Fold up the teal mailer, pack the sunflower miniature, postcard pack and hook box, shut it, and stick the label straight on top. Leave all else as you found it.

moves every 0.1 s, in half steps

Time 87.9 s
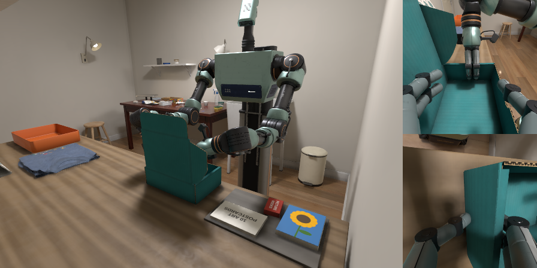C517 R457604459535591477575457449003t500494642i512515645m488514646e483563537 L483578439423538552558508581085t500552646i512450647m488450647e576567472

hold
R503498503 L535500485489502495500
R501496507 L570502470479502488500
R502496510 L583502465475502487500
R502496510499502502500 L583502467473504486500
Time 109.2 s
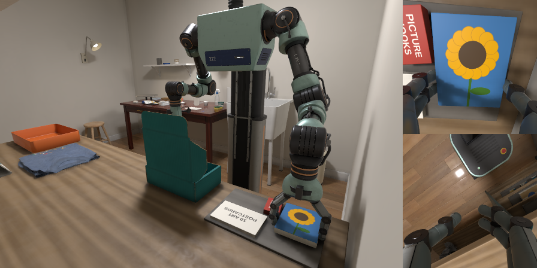C517 R467585527500600500539500408026t500478645i512521647m488521647e509531594 L560601369500600500582499443095t500557646i512446647m488446647e595532440

L494440508
L489432519
L472442544
L456462566
L446474577502502501500
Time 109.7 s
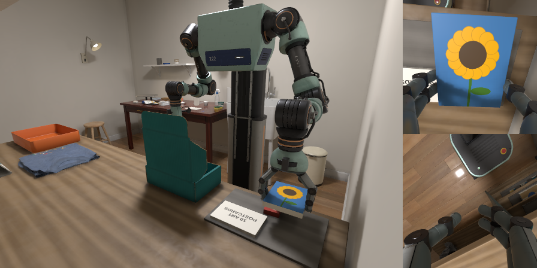C517 R467585527500600500539500408026t500478645i512521647m488521647e509531594 L553587380500600499582499442095t500558645i512446647m488446647e597535445

L446480579
L444482582
L445482581500502500500
L441482579
L436486575
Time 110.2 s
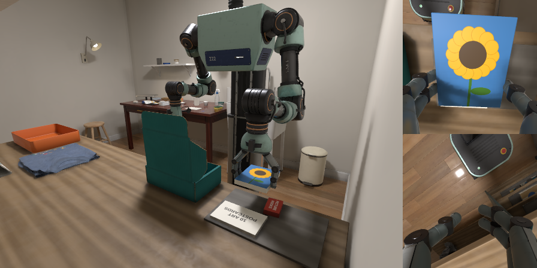C517 R467585527500600500539500408026t500478645i512521647m488521647e509531594 L537583401500600499581500441095t500558645i512446647m488446647e586542461

L430492565500502500500
L430496554
L455498533503502499500
L487498510
hold
